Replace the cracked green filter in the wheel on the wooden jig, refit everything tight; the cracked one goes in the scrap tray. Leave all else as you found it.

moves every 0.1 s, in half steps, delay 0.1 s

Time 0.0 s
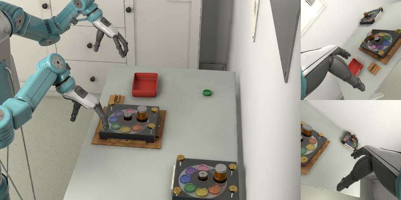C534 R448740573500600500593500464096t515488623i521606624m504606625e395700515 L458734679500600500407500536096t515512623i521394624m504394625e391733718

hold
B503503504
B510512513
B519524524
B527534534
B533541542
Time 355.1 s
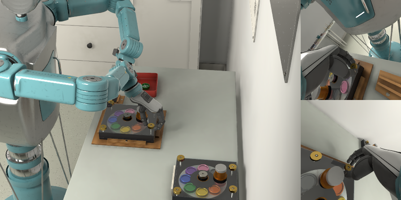C534 R498770608499600500594501465027t515526624i524568625m507568625e454698550 L460770645500600501572500569016t516468624i524437625m506438624e465701725

R500500500500390500500 L498500500500610500500
R502500500502400500500e474474453 L498498502500600500500
R502500500502416502500 L498498502502586498500
R500498500502428502500 L498500502502574498500e507492441
R502498500500436500500 L500500502502566500500
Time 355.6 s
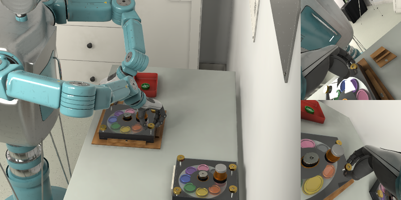C534 R497770608499600499584501554028t515526624i524568625m507568625e448691536 L460770645500600500599500483016t515469624i524438625m506439624e471703703

R504498499500442498500e500504498 L500498502500560500500
R504500501500444498500e496548484 L500500502500556498500e501484464
R500502500500442500500t500502500i500498500m500498500e496580484 L500500502500556498500
R498500500500432500500t501503500m500499500e498588496 L500498502502566498500e499480460
R498502500500424500500t500501500 L500500502500574500500t500489497i499507499m500504499
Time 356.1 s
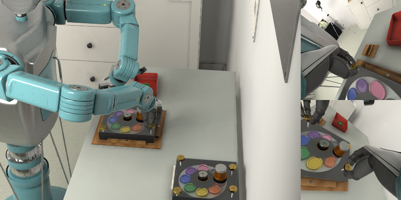C534 R498769608500600499545501589027t515526624i524568625m507568625e447697534 L459770645501600500575499434016t515469624i524438625m506439624e472700691

R498502502502446500500t500504500i500495500m500496500 L500500502500552500500t500496499i500502500m500501500
R500500502502482500500t500504500 L500498502500516500500t500501500i500499500m500499500
R500502500498526500500t500501500m500496500 L500498502500472500500t500501500e501498510
R502502500498560500500t501504499i500499499m500501500 L500498502500438500500t500501500i500498500m500498500
R500500500500574500500t501508498i499497499m499499499 L502498502500426500500t501501500i500497500m500497500
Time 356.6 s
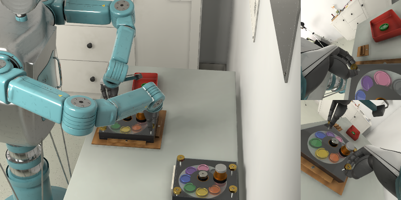C534 R498770608499600499519501598019t515529625i524563626m507564625e447705536 L459769645501600500554500416020t515472624i524437625m506437625e472698687

R500498500502570498500t501513496i499495498m499495498 L500500500500428500500t501502500i500497500m500497500e501506540
R498498500500568500500t501514496i499493498e498470496 L500500500500432500500
R500498500500570500500t502514496i499492498m500494498 L500500500500432500500
R502500502500572500500 L500500500500430500500t500501500i500499500m500498500
R502498502502578500500 L500500500500422500500i500499500e494504561
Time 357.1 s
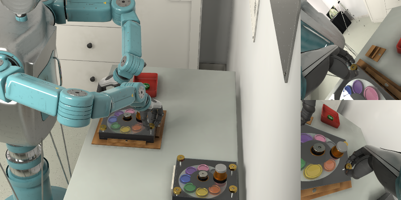C534 R498770608499600499573502568016t514532624i524562625m506563624e446697533 L460769645501600501594500465025t515474624i524433625m506434625e472700698

R502498500502588500500 L500500500498414500500i500499500
R502498500500602498500 L500500502498402500500i500499500e481496589
R502498502500612498500e535520572 L500500502500390500500
R502498500500616500500 L500500500500386500500
R502498500500614500500 L500500500500388500500e466478583
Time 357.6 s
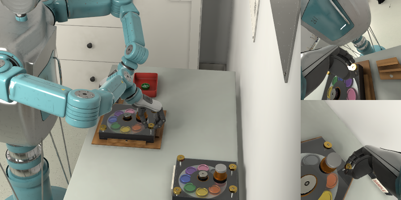C534 R498770608499600500600501492016t514531624i524562625m506562624e451703542 L460769645500600501589499546027t515474624i524432625m506432625e468699718

R502498500498606500500t503512497m500496499 L500500500498396500500
R502498500498594500500i499494498e518518578 L500500500498408500500e475456541
R502498500500580500500t504511497 L500500500498422500500
R500500498500570500500i499495498m500497498e510494559 L498498498500432500500e487486522
R500500498500568500500t504510498m500497499e509482557 L496500499500434502500e482538533
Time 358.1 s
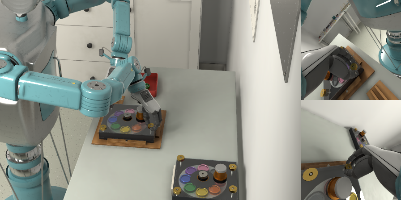C534 R498770608500600501557501418016t514531624i524561625m506562625e456709562 L460769645500600501521499598027t515474624i524432625m506432625e461690732

R502498500498570500500t503509498i498496499m500498499e505480556 L500500500500430500500
R502498500500572502500t502510497i498495499 L504500499500426500500t500499500m500499500
R502500500500572500500e499506553 L504500498498426498500t500494499i500502500m500501500
R500500498500558500500t502505499i500497499m500498499 L504502498498440498500t500498500i500501500
R500500498500530500500t501501500i501500500m500499500 L502500500498468498500t500496500i500505500m500504500
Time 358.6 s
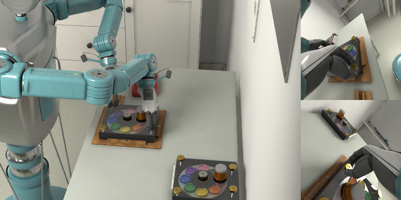C534 R498770608500600501504501400017t514531624i523562625m506563625e457708577 L459769645498600501466498594027t515474624i524432625m506432625e458702737

R500500498500494500500t501499500i500501500m500501500 L502500498500504500500m500504500
R500498500500460500500t501499500i500502500m500502500 L500502498500538500500t500501500i500504500m500504500
R500496500500438500500t501498500i500503500m500503500 L500502500500562500500t500497499i500501500m501500500
R500498500500430500500t500498500i500503500m500503500 L500500502500572500500t501492498i499503499m500501499
R500500500500428500500t500497500i500503500e500476452 L500498500500572500500t501486496i499506498m500504498
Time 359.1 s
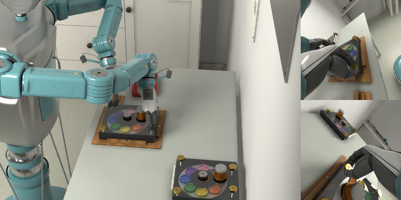C534 R498770608500600501509501400021t515528625i524564625m506565625e457707574 L459770645499600500470499595020t515471624i524436626m506436625e458701738

R500500500500430500500 L502498500500568500500t501486496i499507498m500506498e517458472
R500500500500432500500i500502500m500501500 L502498500500568500500i499508498m500506498e513502478
R500500500500426502500 L500500498500574500500
R500500500500418502500m500501500 L500498498500584500500
R500500498500406500500e483472426 L498498498500598502500
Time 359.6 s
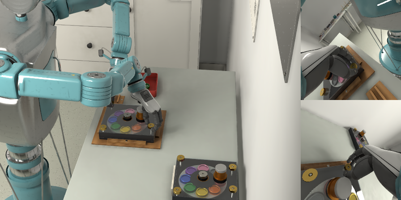C534 R498770608500600500567500426027t515525625i524568625m506567625e457701561 L460770645500600501532499595016t516468624i524437625m506437624e461695732

R500500498502396500500 L498498498500610502500
R500500500502388502500e467474411 L498498500500616500500
R500500500500384502500 L498498500500618500500
R500498500500392500500e468476438 L498498500502610500500e524504406
R500500500502406500500 L498498500502596500500
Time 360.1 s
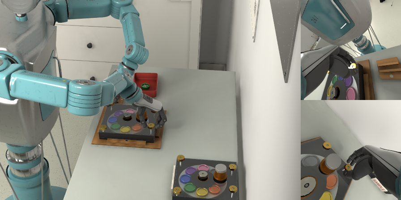C534 R498770608499600499599501511028t515525625i524568625m506568625e450695541 L460770645500600500596499528016t516468624i524437625m506437624e469702714

R502500500502420500500 L498498502502582500500e510494432
R502498500502430500500 L498498502502570500500t499488496
R502498500500438500500 L498498502500564500500
R502498500500442500500e499512496 L498498502500558500500e503492459
R502498502500444500500e496554484 L498498502500556500500i499506498e501480460
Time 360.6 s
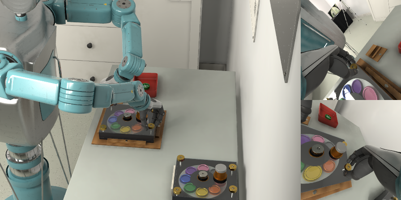C534 R498770608499600499567501574028t515525625i524568625m506568625e447688536 L460770645500600500590500457016t515468624i524438625m506437624e472702697

R500502500500440500500t500502500i500499500e494586485 L498498500502560498500i499505498
R498502500500428500500t501507499i499497500m500498500 L498498502502572498500
R498504500502428500500t500505500i500495500m500496501 L500498502500570500500t500491498i499504499m500503499e498486466
R498500502502456500500t500504500i500495500 L500498502500542500500t500498500i500501500m500501500
Rt500499500i500499500m500498500 Lt500501500i500499500m500499500
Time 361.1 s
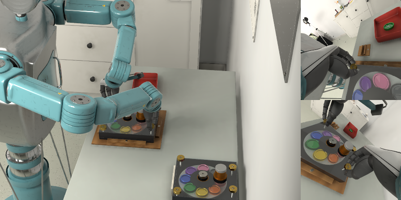C534 R498770608499600499517501599021t516530624i524565626m506566625e448705536 L460770645500600500553500415016t515469624i524438625m506437624e472698687

Rt500505498i499498499m500499498 Lt500501500i500499500m500499500
Rt501509497i499497498m500498498 Lt500501500i500498500m500498500
Rt500508498i500497499 Lt500502500i500497500m500497500
Rt500508498i500497499m500497499 Lt500503500i500497500m500497500
Rt500509498i500496499
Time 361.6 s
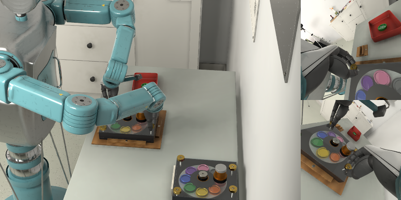C534 R498770608499600499511501599018t515531624i523563625m506564624e448706537 L460770645501600500547500412022t515472624i524435625m506435625e472698686

Rt501511497i499495499m500496499 L500500500500498500500i500498500
R500500500500524500500t501513497i499494499m500495499 L500500500500476500500i500498500m500499500
R502500500500556500500t501514496 L500498500500444500500
R502500500500572500500i499494498m500495498 L500498500500428500500
R500500502500572500500t501514496i499492498m500494498e494456487 L500500500500428500500t501501500e501504540
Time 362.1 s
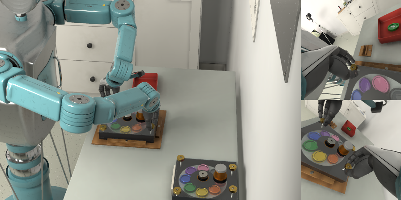C534 R498770608499600499535501594016t515532624i524562625m506563625e447703535 L460769645501600500568499427027t514474624i524432625m506432625e472699689

R500500502500568500500 L500500500500432500500
R500500500500568500500t502515496e500492500 L500500500500432500500
R500500500500572500500t503514496i498494498 L500500500498432500500
R502500500500578500500t503512497m499495498 L500500500498426500500e494502561
R502500500500586500500t503510497i498495498m499496498 L500500500500416500500
